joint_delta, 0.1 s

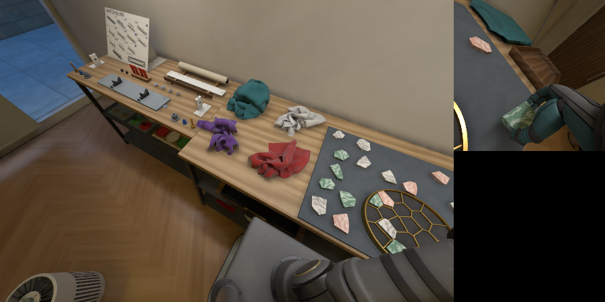R joints 33 33 -32 94 4 23 23, 319 -470 76, 0 0 -100, 14 -99 0, 49, tips 13 7 105, 18 70 105, 3 68 105. Torso joints 474. Base. Camera 1 195 635, 49 29 -82, 51 -86 0

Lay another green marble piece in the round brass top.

R734421756555578458155485t500510499i500494500m501497500 B500500500
